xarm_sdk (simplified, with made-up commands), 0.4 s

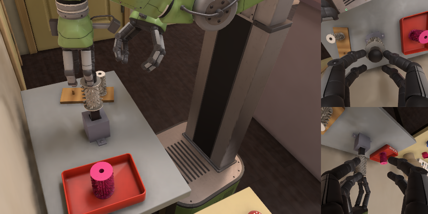R 373 58 196, 57 35 -74, -51 86 1, 56, tips 18 -36 146, 18 36 146, -18 36 146, -18 -36 147. L 513 57 201, 0 0 -100, 45 89 0, 34, tips 18 25 147, 18 -25 146, -18 -24 146, -18 25 146. Base. Camera 682 576 591, -46 -58 -67, -82 56 7
right.set_servo_cartesian([373.5, 58.5, 195.7, 179.1, 42.0, -150.1])
right.set_gripper_position(376)
right.move_thumb(18.5, -35.9, 146.3)
right.move_index(18.4, 35.9, 146.4)
right.move_middle(-18.4, 36.4, 146.0)
right.move_ring(-18.4, -36.1, 146.6)
left.set_servo_cartesian([513.0, 56.5, 201.1, -179.9, -0.1, 153.1])
left.set_gripper_position(229)
left.move_thumb(18.1, 25.0, 146.7)
left.move_index(18.4, -25.0, 146.4)
left.move_middle(-18.4, -24.3, 146.2)
left.move_ring(-18.4, 24.5, 146.4)
base.move(0.0, 0.0, 0.0)

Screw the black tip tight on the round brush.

right.set_servo_cartesian([373.3, 58.6, 195.7, 179.1, 42.0, -150.1])
right.set_gripper_position(380)
right.move_thumb(18.4, -36.1, 146.4)
right.move_index(18.4, 36.4, 146.4)
right.move_middle(-18.4, 36.2, 146.1)
right.move_ring(-18.4, -37.2, 146.6)
left.set_servo_cartesian([512.1, 72.8, 200.9, -180.0, 0.1, 210.0])
left.set_gripper_position(227)
left.move_thumb(18.1, 24.8, 146.6)
left.move_index(18.4, -25.1, 146.5)
left.move_middle(-18.4, -24.1, 146.3)
left.move_ring(-18.4, 24.4, 146.4)
base.move(-0.1, -0.1, 0.0)
